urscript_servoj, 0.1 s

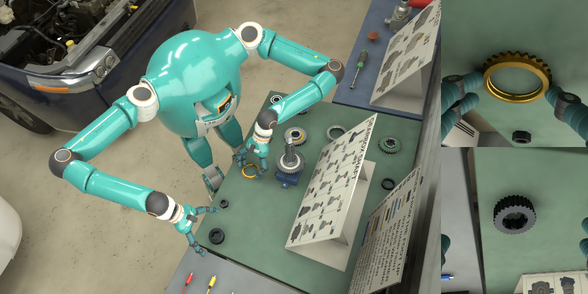R joints 96 96 -87 115 101 -43 -93, 498 -290 864, 28 35 -89, -65 76 9, 126, tips 0 -73 146, 12 73 147, -12 73 146. L joints 86 49 -70 124 -108 64 105, 371 -25 820, 2 -45 -89, 98 17 -7, 62, tips 0 39 146, 12 -37 147, -12 -43 147. Torso joints 414. Base. Camera 984 -316 1907, -57 19 -80, 54 82 -19
servoj([1.6750, 1.6754, -1.5146, 2.0080, 1.7692, -0.7573, -1.6281]) # right
rq_move(0) # right
set_thumb([0.000, -0.073, 0.146]) # right
set_index([0.012, 0.073, 0.147]) # right
set_middle([-0.012, 0.073, 0.146]) # right
servoj([1.5093, 0.8567, -1.2247, 2.1707, -1.8882, 1.1114, 1.8250]) # left
rq_move(130) # left
set_thumb([0.000, 0.039, 0.146]) # left
set_index([0.012, -0.037, 0.147]) # left
set_middle([-0.012, -0.043, 0.147]) # left
set_torso([0.414])
set_base([0.000, 0.000, 0.0000])

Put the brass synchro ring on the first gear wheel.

servoj([1.6757, 1.6758, -1.5141, 2.0076, 1.7700, -0.7579, -1.6288]) # right
set_thumb([0.000, -0.073, 0.147]) # right
set_middle([-0.012, 0.073, 0.147]) # right
servoj([1.5162, 0.8599, -1.2179, 2.1711, -1.8670, 1.1173, 1.8216]) # left
rq_move(160) # left
set_thumb([0.000, 0.029, 0.145]) # left
set_index([0.012, -0.021, 0.145]) # left
set_middle([-0.012, -0.043, 0.146]) # left
